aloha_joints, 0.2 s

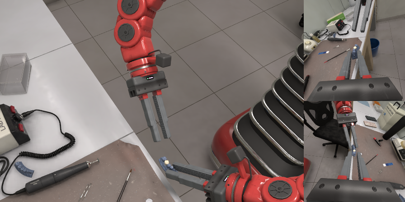R joints -36 31 30 -8 53 -27 41, 686 6 119, 18 80 -57, 97 -4 24, 16. L joints 35 12 -11 14 46 -29 79, 695 77 73, 41 -80 -44, -91 -33 -25, 17. Torso joints 673. Camera 904 306 741, -32 -50 -80, -85 53 1
[0.605, 0.211, -0.195, 0.240, 0.805, -0.507, 1.378, 0.22, -0.623, 0.536, 0.529, -0.141, 0.917, -0.469, 0.715, 0.20, 0.673]

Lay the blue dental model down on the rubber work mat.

[0.584, 0.210, -0.199, 0.247, 0.789, -0.502, 1.427, 0.00, -0.615, 0.539, 0.542, -0.130, 0.891, -0.486, 0.735, 0.20, 0.667]
